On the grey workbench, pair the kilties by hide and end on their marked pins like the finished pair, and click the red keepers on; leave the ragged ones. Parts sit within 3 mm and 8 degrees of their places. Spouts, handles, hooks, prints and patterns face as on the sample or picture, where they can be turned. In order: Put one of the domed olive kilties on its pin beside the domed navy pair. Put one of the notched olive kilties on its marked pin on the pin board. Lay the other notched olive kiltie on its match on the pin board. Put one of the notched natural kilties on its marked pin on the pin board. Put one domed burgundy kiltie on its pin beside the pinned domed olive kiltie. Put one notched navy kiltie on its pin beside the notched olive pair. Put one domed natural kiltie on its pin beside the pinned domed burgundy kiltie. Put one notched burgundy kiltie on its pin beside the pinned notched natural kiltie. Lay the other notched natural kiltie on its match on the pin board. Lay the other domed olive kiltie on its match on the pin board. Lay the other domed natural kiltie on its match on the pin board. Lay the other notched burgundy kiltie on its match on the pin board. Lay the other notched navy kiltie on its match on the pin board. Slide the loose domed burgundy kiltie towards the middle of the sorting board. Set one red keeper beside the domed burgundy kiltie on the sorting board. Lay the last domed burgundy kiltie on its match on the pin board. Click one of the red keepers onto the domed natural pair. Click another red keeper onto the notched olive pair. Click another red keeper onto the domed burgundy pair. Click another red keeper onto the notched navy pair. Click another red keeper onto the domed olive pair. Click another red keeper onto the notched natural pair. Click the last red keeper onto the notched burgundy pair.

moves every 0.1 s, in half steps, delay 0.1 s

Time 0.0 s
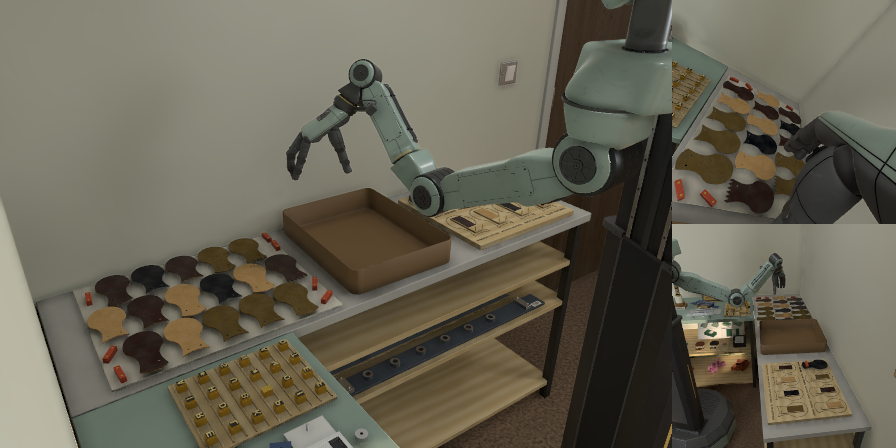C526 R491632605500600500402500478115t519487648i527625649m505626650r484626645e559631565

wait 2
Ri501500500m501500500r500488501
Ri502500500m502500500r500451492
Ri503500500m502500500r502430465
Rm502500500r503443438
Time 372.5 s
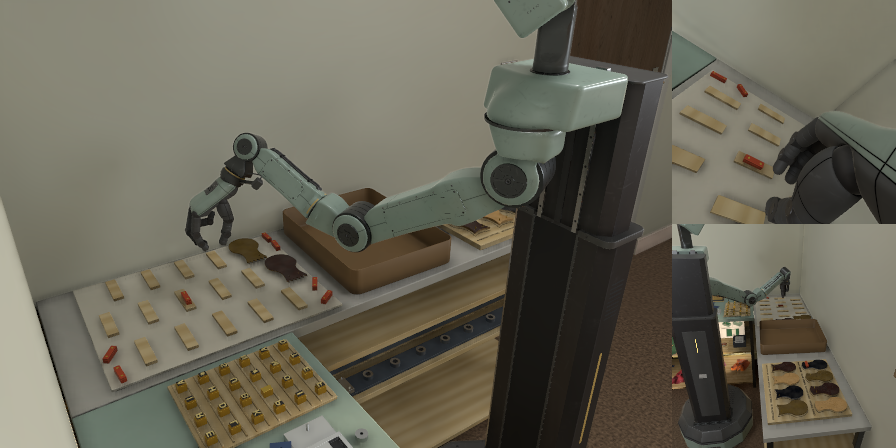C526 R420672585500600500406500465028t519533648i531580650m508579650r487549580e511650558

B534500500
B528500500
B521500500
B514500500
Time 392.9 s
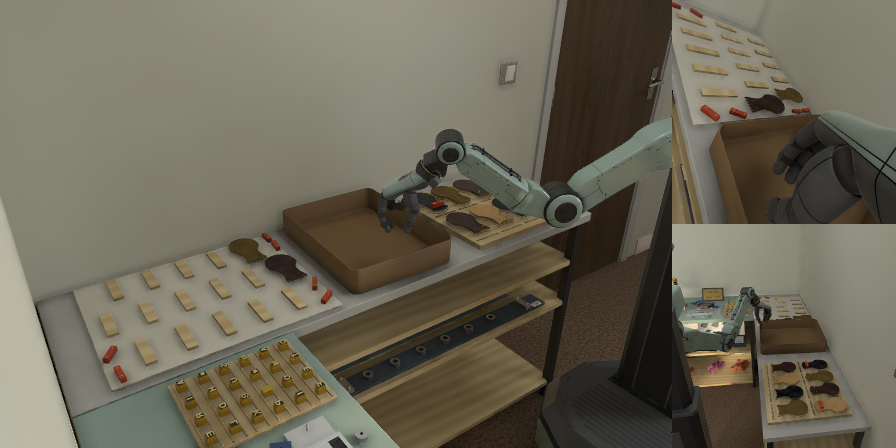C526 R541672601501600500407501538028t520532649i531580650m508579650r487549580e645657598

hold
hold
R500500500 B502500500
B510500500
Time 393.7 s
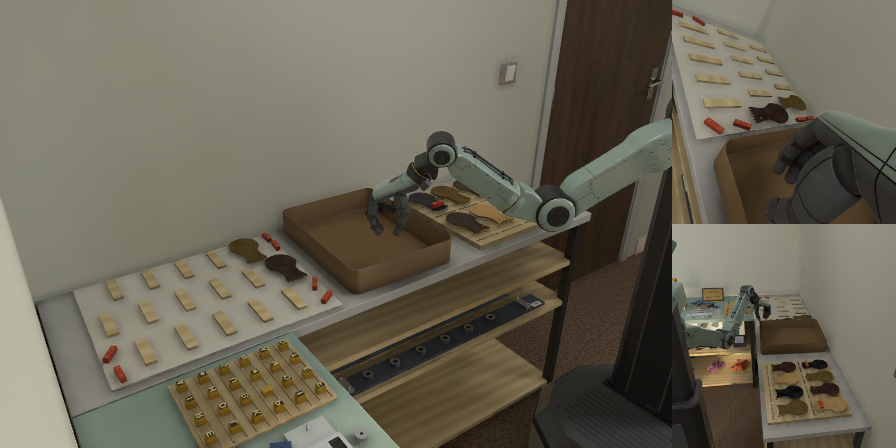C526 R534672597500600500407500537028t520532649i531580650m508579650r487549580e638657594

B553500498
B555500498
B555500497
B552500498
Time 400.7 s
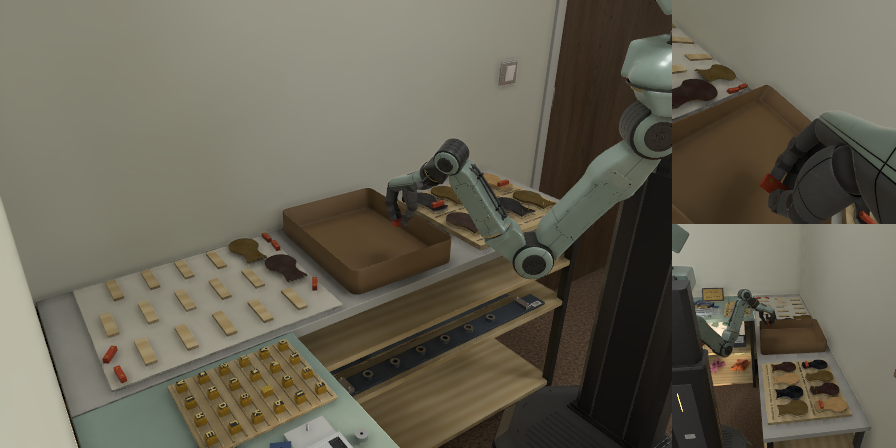C526 R544672614493599508438489578008t519541648i530569650m508568650r487552567e625684580

R554500541502514499500
R534500527
R513500509502504499500
R504502502502502499500
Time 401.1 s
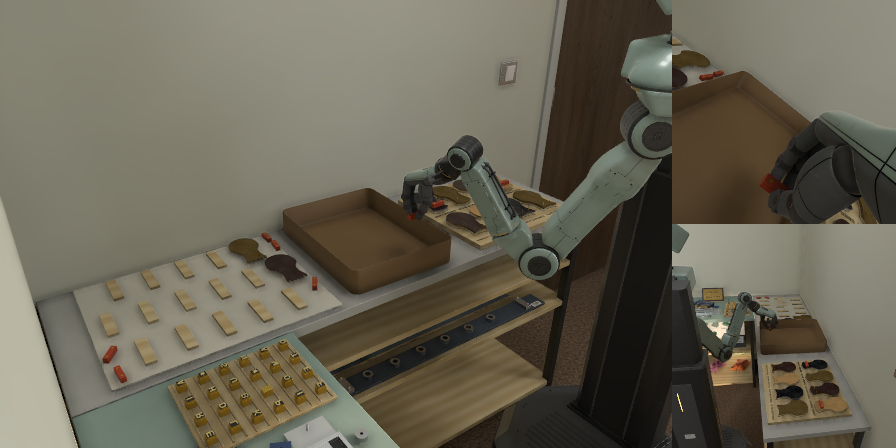C526 R556672623493599509446488583008t519541648i530569650m508568650r487552567e631687583

R500502500
hold
B498500500
B494500500
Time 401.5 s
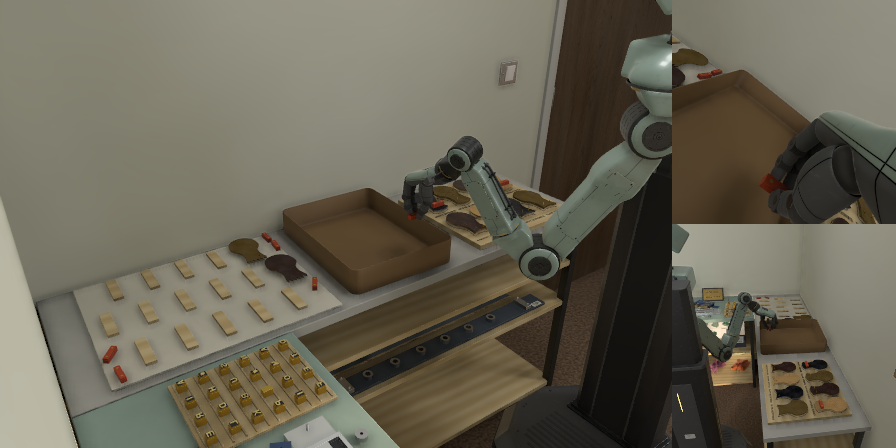C526 R556672623494599510447488584008t519541648i530569650m508568650r487552567e631687583

B489500500
B482500500
B476500500
B470500500
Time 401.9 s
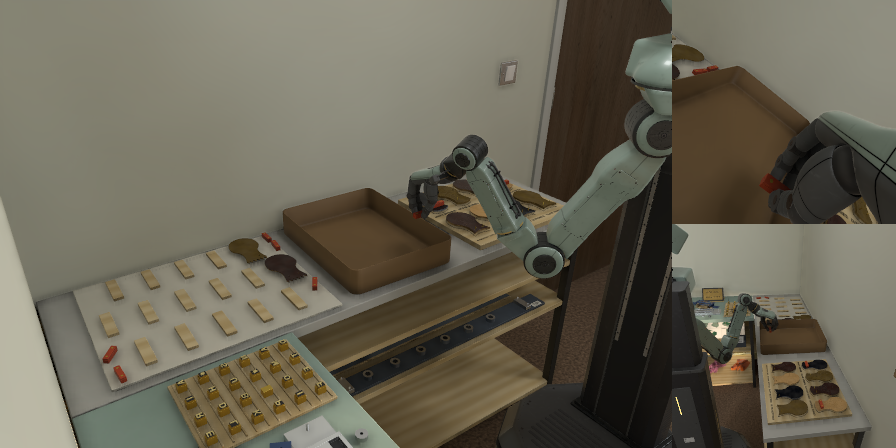C526 R561673627494599510447488584008t519541648i530569650m508568650r487552567e635687585

B465500499
B460500499
B455500500
B451500500
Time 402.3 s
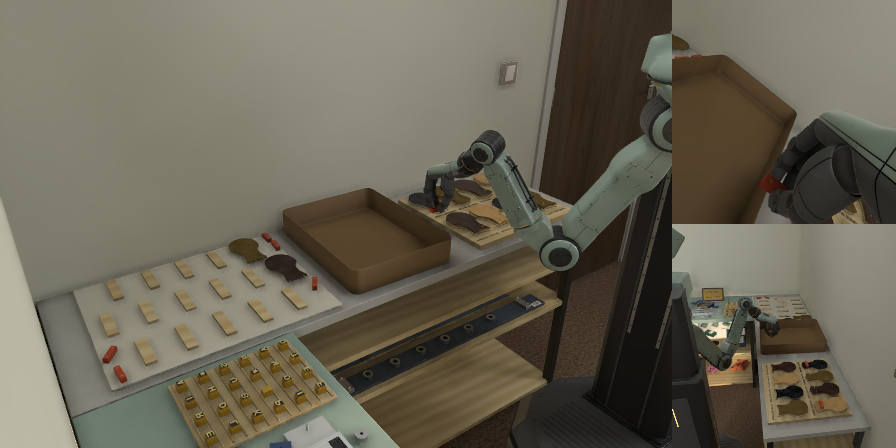C526 R575673636494599510447488584008t519541648i530569650m508568650r487552567e648687594

B447500500
B444500500
B442500500
B439500500
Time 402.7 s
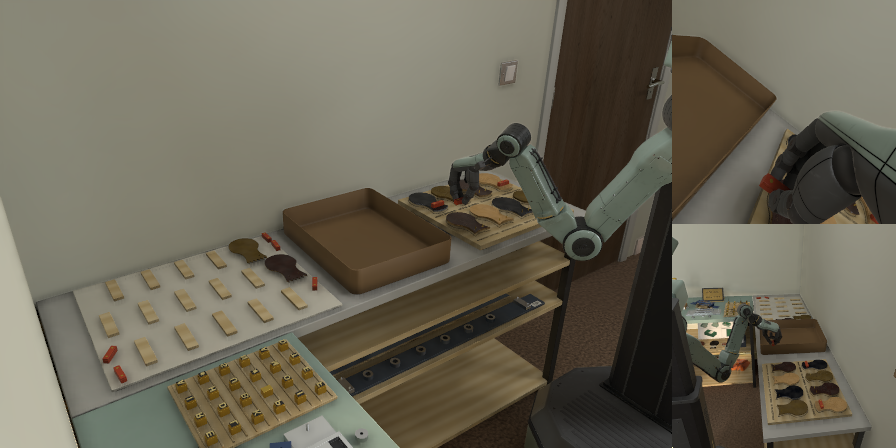C526 R593672647494599510447488584008t519541648i530569650m508568650r487552567e668687606

B437500500
B437500500
B437500500
B437500499
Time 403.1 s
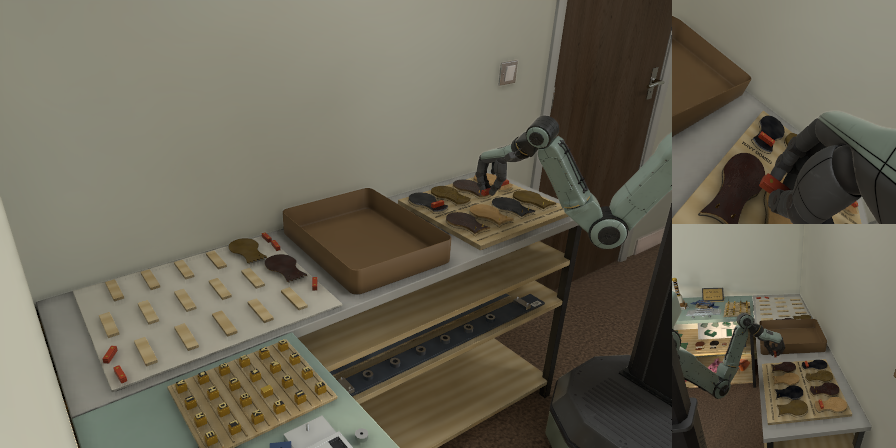C526 R616672662494599510447488584008t519541648i530569650m508568650r487552567e691687621

B438500499
B439500500
B442500500
B444500500
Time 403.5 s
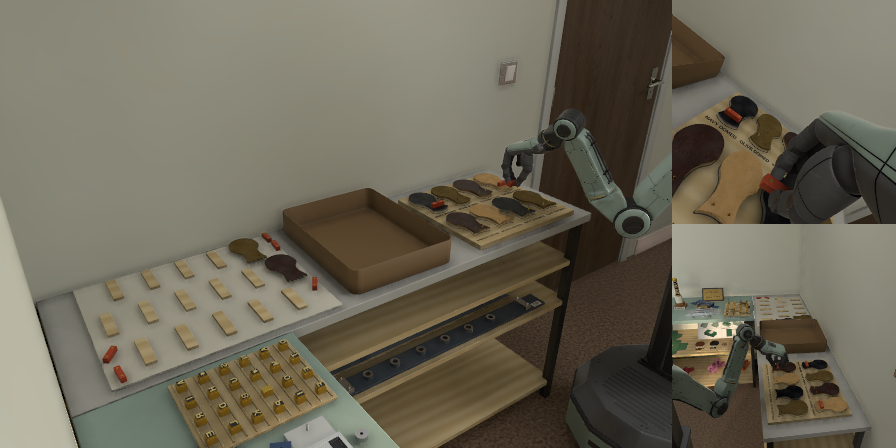C526 R643672679494599510447488584008t519541648i530569650m508568650r487552567e715687637

B448500500
B451500500
B456500500
B460500500
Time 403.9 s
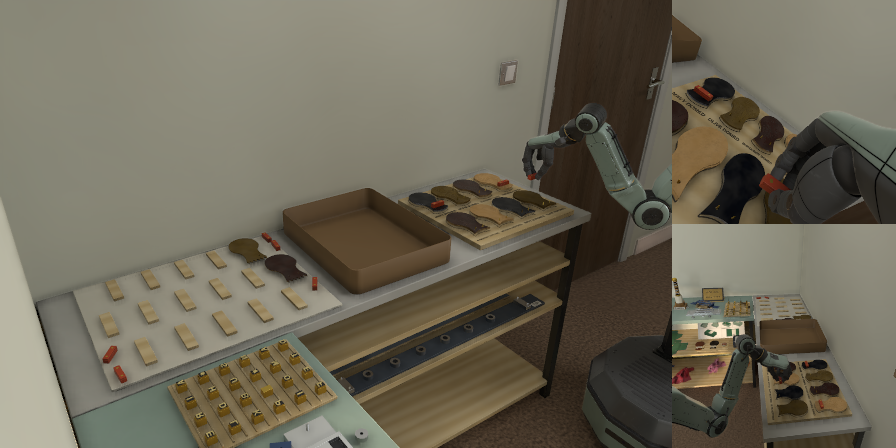C526 R660672691494599510447488584008t519541648i530569650m508568650r487552567e735687649

B465500500
B471500500
B477500500
B482500500
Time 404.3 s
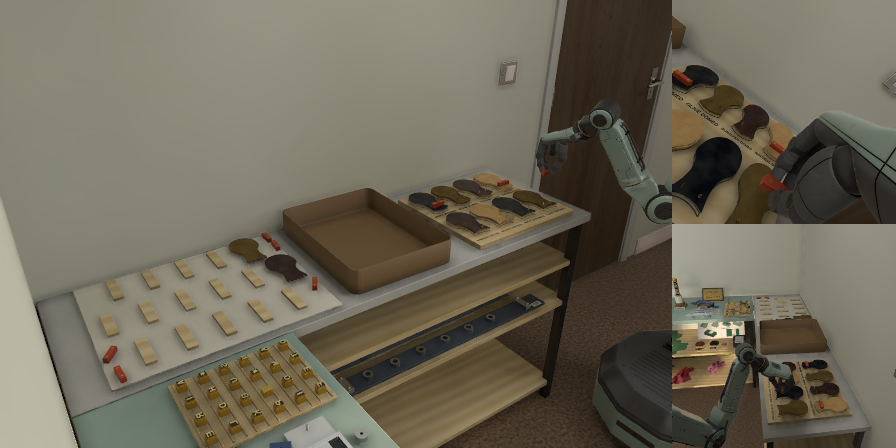C526 R674672700493599510447488584008t519541648i530569650m508568650r487552567e748687658

B488500500
hold
hold
hold
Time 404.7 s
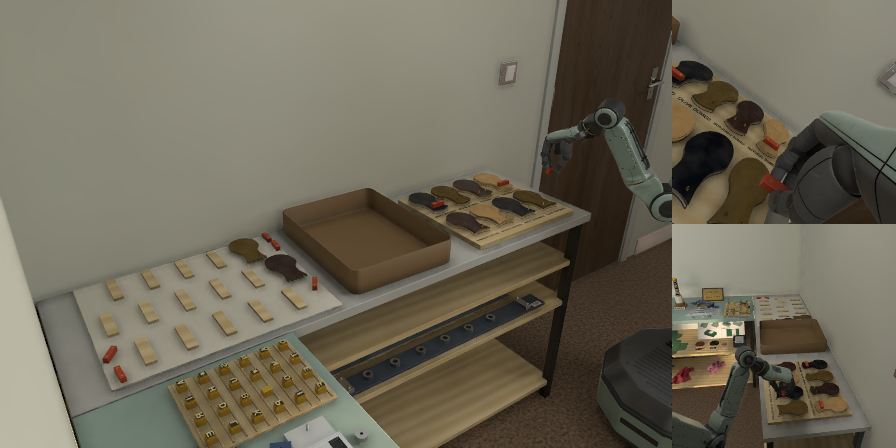C526 R678672702493599510447488584008t519541648i530569650m508568650r487552567e753687661

hold
hold
hold
hold
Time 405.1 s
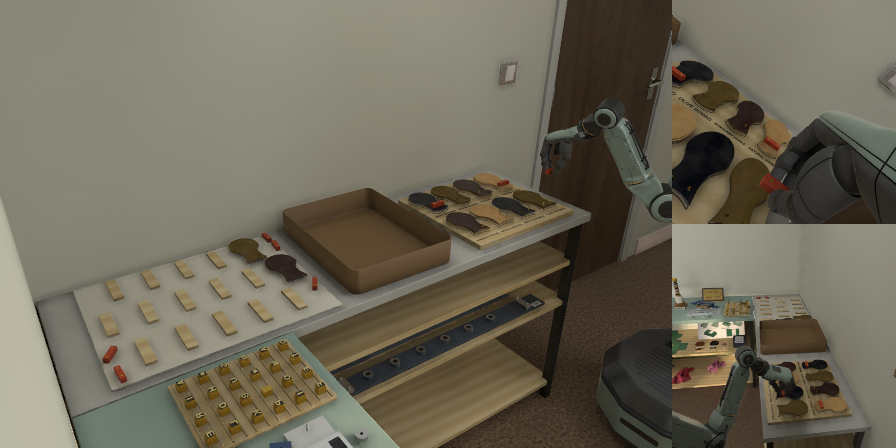C526 R678672702494599510447488584008t519541648i530569650m508568650r487552567e752687661

R496518495497498497500
R493538492493498495500
R493558495490498495500
R496570498489496494500
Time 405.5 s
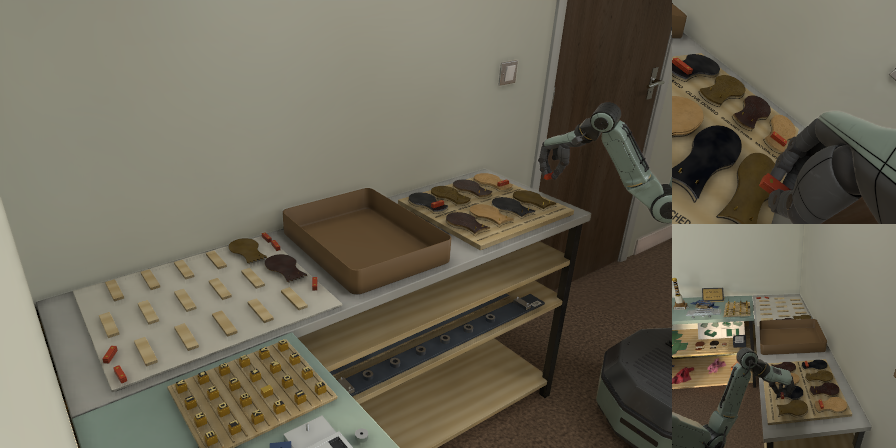C526 R677678701496600507446492584008t519541648i530569650m508568650r487552567e754687661

R497570500490496495500
R500564500493498495500
R500548500
R500532500
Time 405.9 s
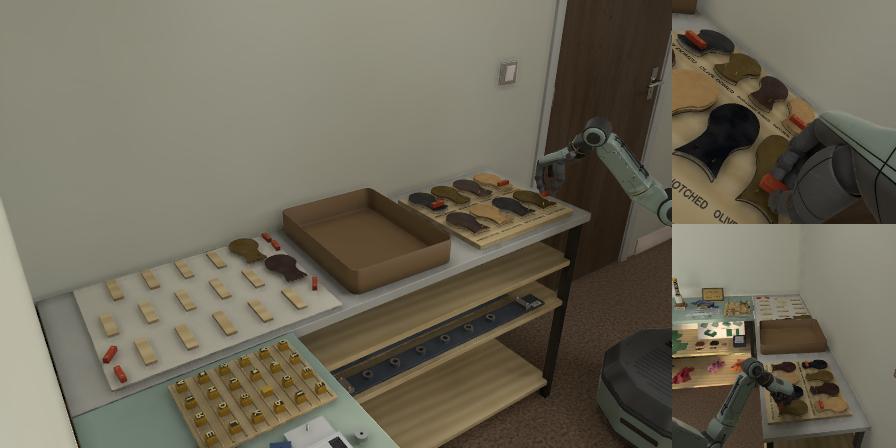C526 R676692700501600500444500583008t519541648i530569650m508568650r487552567e760690661

R500514500
R500504500
hold
hold
hold
